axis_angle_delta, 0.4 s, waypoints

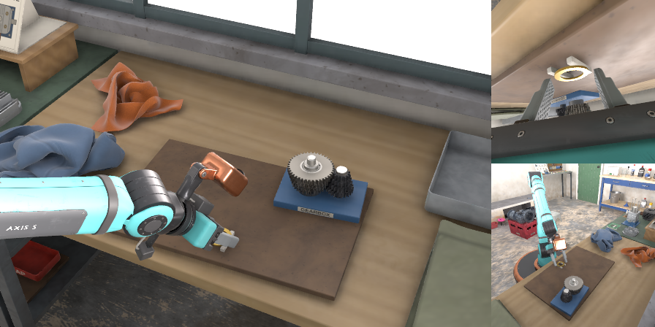R 436 -241 835, 60 -30 -74, 45 89 0, 58. Camera -295 -567 1642, 73 27 -63, 35 -94 -1

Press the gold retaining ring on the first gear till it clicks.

position: 0.0 0.0 0.3; gripper: 3.4
